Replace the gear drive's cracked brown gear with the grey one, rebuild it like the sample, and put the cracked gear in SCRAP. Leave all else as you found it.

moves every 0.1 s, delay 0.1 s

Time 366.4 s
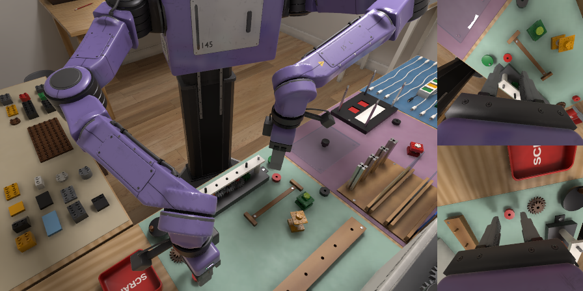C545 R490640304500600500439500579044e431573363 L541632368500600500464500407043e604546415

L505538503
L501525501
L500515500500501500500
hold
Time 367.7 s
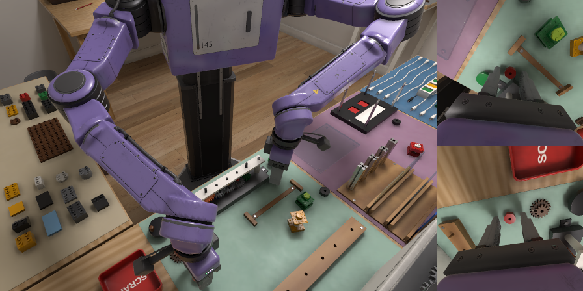C545 R490646304500600500439500579044e432575363 L541646369500600500462500407043e603554413

R500507500
hold
hold
hold
L500501500
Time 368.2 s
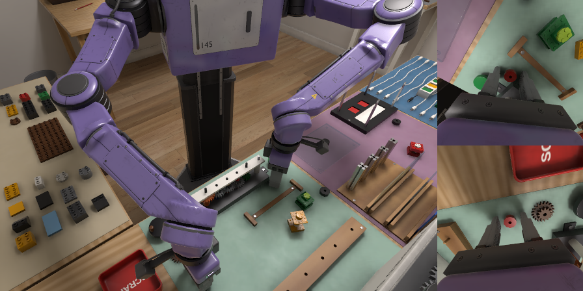C545 R490647304500600500439500579044e433576363 L541647369500600500462500407043e603555413

R500500500500500500460 L500501500500501500460
R500500500500500500460 L500501500500501500460
R500500500500500500461 L500500500500500500466
hold
hold
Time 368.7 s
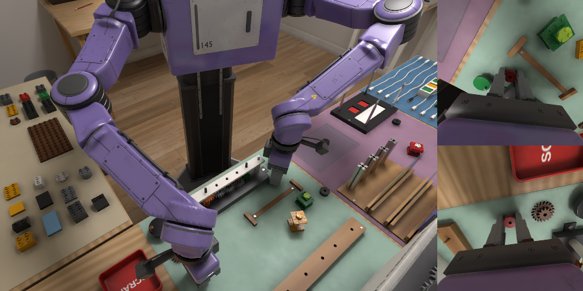C545 R490647304500600500439500579025e433576363 L541647369500600500462500407024e603555413

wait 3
R500490500 L500490500
R500479500 L500480500e506491505
R500469500 L500470500
R500465501 L500466500
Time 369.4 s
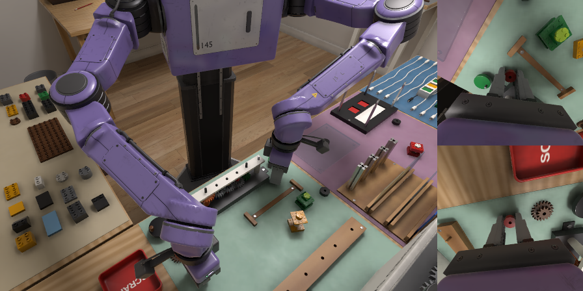C545 R490642303500600500439500579025e432574363 L541642369500600500462500407024e604553414

R500464501e494487499 L500464500
R500463501 L500463500
R500463500 L500464500
R500464501501498500500 L500464501500498500500e504482507
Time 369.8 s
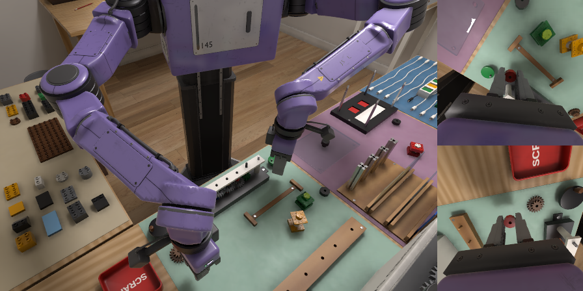C545 R490632304500600500439501579025e430569362 L541632369500600500462500407024e605546415

R499467506500488500500 L498467501500487500500
R498472511500475500500e488491502 L497472501500472500500
R497482520500458500500e483500504 L494482502500454500500
R496492526500444501500e482506505 L492491503500439500500
